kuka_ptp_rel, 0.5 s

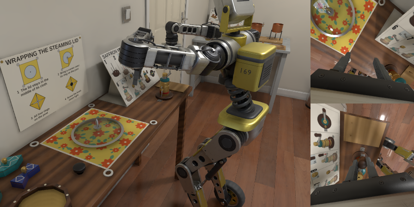R joints 85 25 -78 102 89 -98 128, 414 -55 169, -1 4 -100, -79 -62 -2, 24. L joints 122 67 -113 128 -87 88 92, 366 272 196, 15 9 -98, 54 -84 0, 66. Torso joints 372. Base. Camera -379 1035 645, 56 -68 -48, -77 -64 1

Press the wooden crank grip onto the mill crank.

R: PTP_REL {A1 -1.96, A2 0.06, A3 -1.21, A4 0.28, A5 -2.12, A6 1.65, A7 -0.05}
R: GRIP(0.0)
